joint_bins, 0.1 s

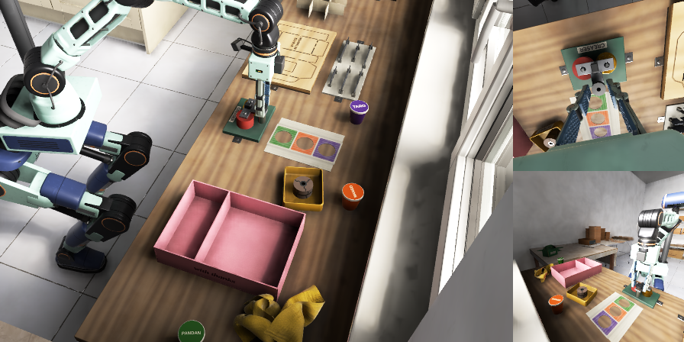R joints -19 48 -48 58 33 87 173, 640 -29 799, 0 0 -100, 21 98 0, 39. Torso joints 71. Base. Camera 672 -1063 1732, -3 65 -76, 100 6 2

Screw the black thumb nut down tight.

129 127 129 127 127 129 122 72 128 128 128 128
